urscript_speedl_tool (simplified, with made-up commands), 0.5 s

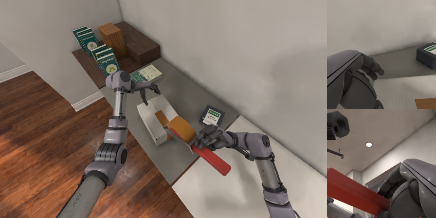R 127 422 109, -89 3 -46, -29 -82 50, 14, tips 3 27 123, 21 54 124, 5 58 127, -12 43 55, -28 40 51. L -64 565 430, 40 89 -23, -66 11 -75, 83, tips 14 3 125, 25 -95 126, 5 -96 126, -15 -95 122, -38 -94 107. Base. Head 0 58. Camera 747, 0 85 53, 100 0 0

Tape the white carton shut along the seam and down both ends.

right: speedl(in_tool([0.002, 0.002, -0.001, 0.00, 0.00, 0.00]), a=5)
right: rq_move(254)
right: set_thumb([0.006, 0.003, -0.001])
right: set_index([0.000, 0.000, 0.000])
right: set_middle([0.000, 0.002, 0.002])
right: set_ring([0.000, 0.000, 0.000])
right: set_little([0.000, 0.000, 0.000])
left: speedl(in_tool([0.000, 0.001, -0.002, 0.00, 0.00, 0.00]), a=5)
left: rq_move(35)
left: set_thumb([0.004, -0.003, 0.000])
left: set_index([0.000, -0.005, 0.000])
left: set_middle([0.000, 0.000, 0.000])
left: set_ring([0.000, 0.000, 0.000])
left: set_little([0.000, 0.000, 0.000])
set_base([0.000, 0.000, 0.000])
set_head([0.00, 0.00])
